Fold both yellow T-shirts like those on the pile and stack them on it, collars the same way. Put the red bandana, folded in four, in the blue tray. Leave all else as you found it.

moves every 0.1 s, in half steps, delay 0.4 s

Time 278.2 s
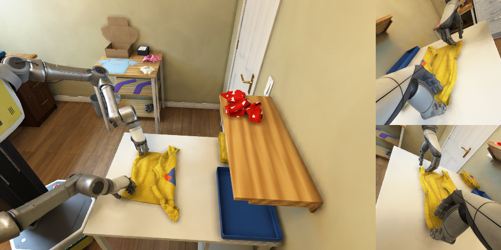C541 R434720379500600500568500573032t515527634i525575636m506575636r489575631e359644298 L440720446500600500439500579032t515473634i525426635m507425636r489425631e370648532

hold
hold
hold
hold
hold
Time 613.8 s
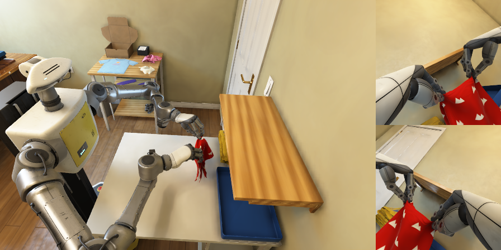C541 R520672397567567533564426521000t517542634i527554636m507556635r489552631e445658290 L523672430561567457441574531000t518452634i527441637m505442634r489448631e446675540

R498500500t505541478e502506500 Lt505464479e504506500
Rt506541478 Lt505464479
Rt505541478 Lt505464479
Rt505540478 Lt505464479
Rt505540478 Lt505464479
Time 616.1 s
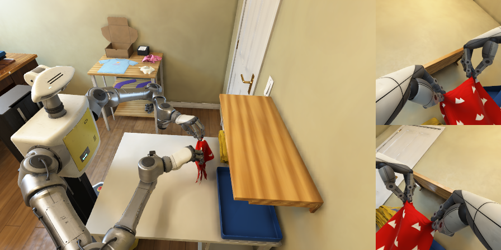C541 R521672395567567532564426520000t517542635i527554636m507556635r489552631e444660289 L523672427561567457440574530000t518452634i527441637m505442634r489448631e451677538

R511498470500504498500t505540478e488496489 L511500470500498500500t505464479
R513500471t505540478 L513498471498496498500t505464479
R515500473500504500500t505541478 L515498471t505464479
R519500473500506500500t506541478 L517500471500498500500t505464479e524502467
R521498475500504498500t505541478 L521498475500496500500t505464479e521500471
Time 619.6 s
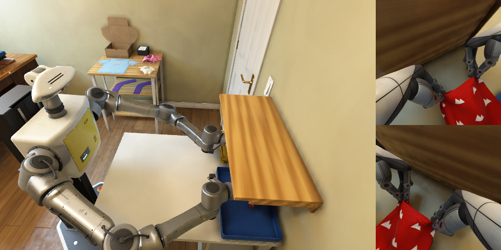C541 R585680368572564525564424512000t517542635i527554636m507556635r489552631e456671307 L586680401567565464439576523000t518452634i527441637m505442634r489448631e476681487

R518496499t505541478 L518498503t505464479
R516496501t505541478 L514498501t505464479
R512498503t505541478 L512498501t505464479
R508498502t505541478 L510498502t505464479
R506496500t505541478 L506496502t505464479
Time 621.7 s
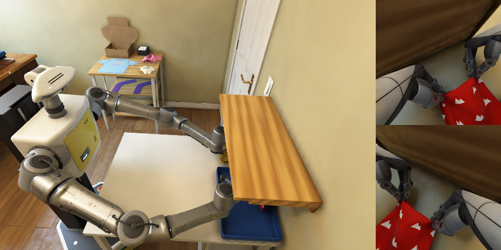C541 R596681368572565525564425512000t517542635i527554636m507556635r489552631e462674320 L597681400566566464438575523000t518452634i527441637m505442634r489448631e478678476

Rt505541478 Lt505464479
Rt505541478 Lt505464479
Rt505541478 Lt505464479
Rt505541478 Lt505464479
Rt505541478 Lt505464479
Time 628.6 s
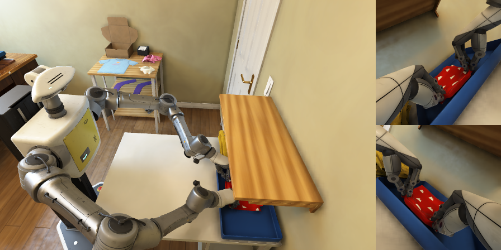C541 R560720370533593515591465522000t517542634i527554636m507556635r489552631e457648303 L561720403530593479414536537000t518451634i527441637m505442634r489448631e476672497

Rt505540478 Lt505464479
Rt505540478 Lt505464479
Rt505540478 Lt505464479
Rt505540478 Lt505464479
Rt505540478 Lt505464479
Rt505540478 Lt505464479
Rt505540478 Lt505464479
Rt505536481i492478489m499491495r500501500 Lt504468482i492526488m501507497r500499500
R498498500500498498500t502519491i497495497m499500498r500508501 L498498502500498500500t501486493i496512495m501500499r500492500
Rt499498498i498509499m499510500r500511500 Lt498509500i498496498m501491501r500484500
Rt498489500i499515500m500513501r500515501 Lt497517501i498489499m500489501r500487500
R496496500t497485501i499515499m500512501r500512500 Lt497520501i498486499m500489502r500491500
R496494500t498489502i499509500m500507501 L498496502t498512501i499492499r500495500
Rt499496501i499502500m500501500 L498494502t499504500i499499499m500499500
R498494500i500498500 L498492502t500499500
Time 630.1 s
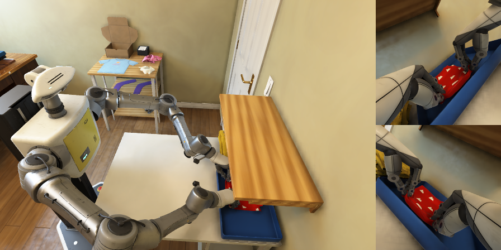C541 R560720370533593515591464522000t518544633i526559636m506560634r489558631e457649303 L561719403530593479414536537000t518452633i527439637m506440634r489441631e476672497

R498490500 L498488502r500499500
R496484500 L496484502
R494478500t500501500 L494478502
R492474498 L492474504
R490470498 L490470506
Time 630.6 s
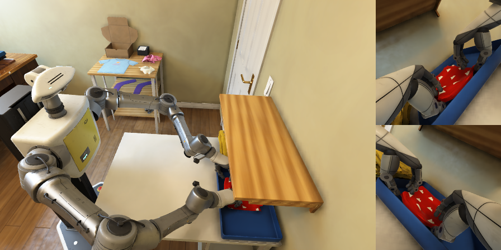C541 R560719369533593515591464522023t515531634i525571635m506570635r489570631e456648303 L561719403530593479414536537024t515469634i524430635m506430635r489430631e476672498

R486466497 L488468507
R482462495500498500500e492462494 L484464507
R476460495 L478460509500502500500
R470456493 L471456513e499464522
R464456492500498502500 L463456512
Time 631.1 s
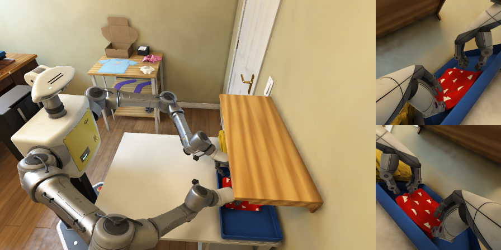C541 R559715369533593515590464522023t515531635i525570635m507570635r489570632e455644301 L560714403530593479414536537022t515468634i524430635m506430635r489430631e476668499

R460456492 L461456512500502502500
R460458492500498502500 L459460512
R460462494 L459464510500502502500
R458468494500498502500 L459466510500502502500
R460472494 L463470510502502502500
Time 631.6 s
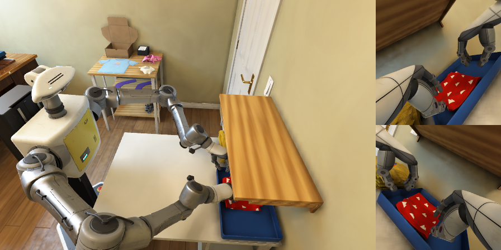C541 R552704367533593516590464523022t515531635i525570635m507570635r489570632e451634297 L554704406530593479414536537022t515468634i524430635m506430635r489430631e476661505

R464476496500498502500 L466476508
R470482497500498502500 L472482507
R476486499 L476486507500502502500
R484490499 L482490505
R490494500
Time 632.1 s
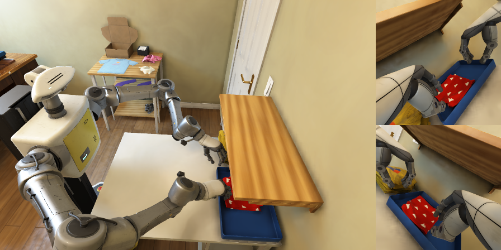C541 R543695365532593516590465525022t515531635i525570635m507570635r489570632e444625292 L545695409529593478415535538022t515468634i524430635m506430635r489430631e474655512

hold
hold
hold
hold
hold
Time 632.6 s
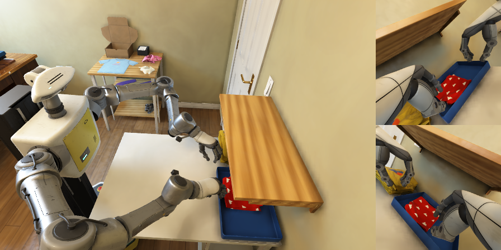C541 R537692365531594517590465525022t515531635i525570635m507570635r489570632e440622289 L539692410527594479415534540022t515468634i524430635m506430635r489430631e472653515

L500498500
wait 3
R490496502t500497500i500503500m500503500r500503500 L490496502t499505500i500496500m500495500r500495500e500496500
R482494501t499493500i500507500m500507500r500507500 L480494503t499508500i500492500m500492500r500492500e496492508
R472490499t499491499i500510500m500510500r500510500 L472490505t498511500i500490500m500489500r500489500
R466488498t498489499i500511500m500511500r500511500e486486493 L464490504t498511500i500489500m500489500r500489500
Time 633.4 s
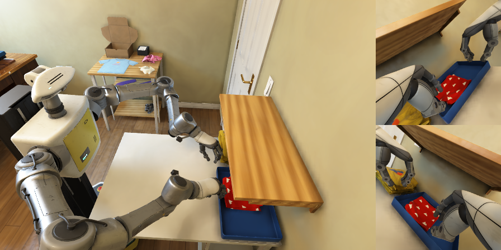C541 R537692364531594517590466526022t515531635i525570635m507570635r489570632e440622289 L539692410527594479415534540022t515468634i524430635m506430635r489430631e473653515

R460486498t498489500i500511500m500511500r500511500 L460486506t498511500i500489500m500489500r500489500
R456486500t498489500i500510500m500511500r500511500 L456486508t498511500i500489500m500489500r500489500
R452488500t498489500i500510500m500510500r500510500 L454486506t499509500i500491500m500491500r500491500
R450486498t499493500 L450486506
R448484500 L448486508
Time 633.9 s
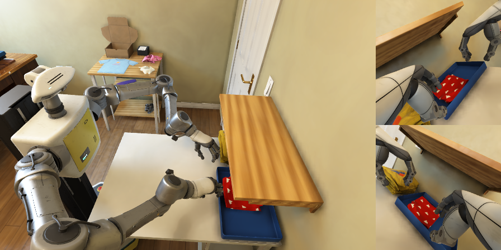C541 R532690364531594517590465525041t514522634i525580635m507580635r489580632e438620287 L534690410528594479415534540044t514479634i524419635m506419635r489418631e472651517

R448484500 L448486508
R448484500e473484487 L448486508e493486512
R448486498 L448484508
R452484498 L450484508
R454486498 L454486506
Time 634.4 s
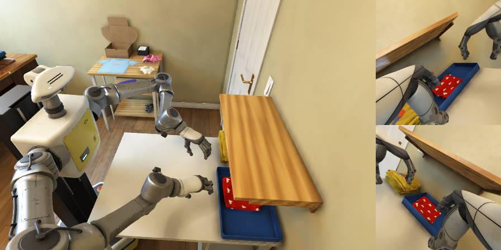C541 R520687364531593517590465525069t512508634i525593635m507593635r489594632e430617283 L522687412528594479415534539068t512491634i524407635m506407635r489406631e469650521

R460488500 L460488504
R464490498 L464490504
R470492501 L470490505
R476492501 L478492503
L486496501
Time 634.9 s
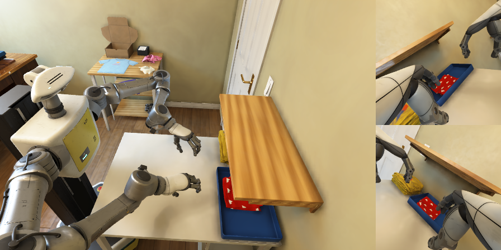C541 R506683363531593517590465525069t512508634i525593635m507593635r489594632e422615278 L508683414528594479415534539069t512491634i524407635m506406635r489406631e467648524

L494498502
hold
hold
hold
hold
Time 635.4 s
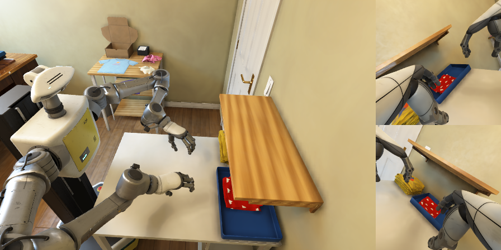C541 R500682363531594517590465525069t512508634i525593635m507593635r489594632e418614276 L503682415528594479415534539069t512491634i524407635m506406635r489406631e467647525

hold
hold
hold
hold
hold
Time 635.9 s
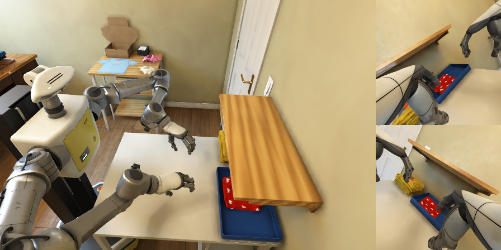C541 R501682363531594517590466526069t512508634i525593635m507593635r489594632e418614276 L503682415527594479415534540069t512491634i524407635m506406635r489406631e467647525

hold
hold
hold
hold
hold
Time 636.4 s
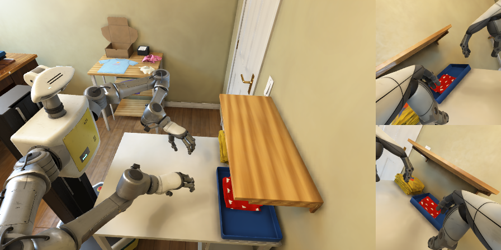C541 R501682363531594517590466526069t512508634i525593635m507593635r489594632e418614276 L503682415527594479415534540069t512491634i524407635m506406635r489406631e467647525

done
